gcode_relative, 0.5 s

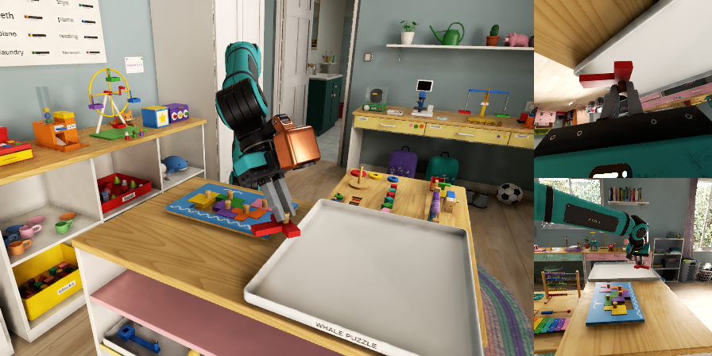R -373 778 112, -52 27 -81, -47 -88 1, 14. Base. Camera -541 1312 400, 33 -87 -37, -93 -37 2

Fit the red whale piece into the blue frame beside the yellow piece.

G91 G1 X52.8 Y-20.8 Z0.5 A-0.1 B0.0 C-33.5 S0.0
